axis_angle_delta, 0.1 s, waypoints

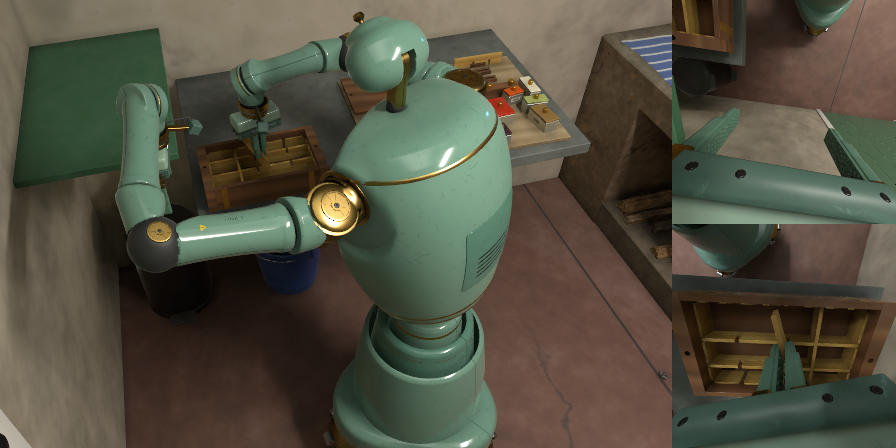R 489 50 115, 0 0 -100, 33 94 0, 5. L 455 348 228, 0 0 -100, -76 65 0, 110. Base. Camera -445 867 1124, 45 -53 -72, -77 -63 -2

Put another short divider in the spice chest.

right position: 0.1 0.2 -1.5; rotation: -0.01 0.03 -1.00 4.9; gripper: 0.0
left position: 0.0 0.0 0.0
base: 0.0 0.0 0.0
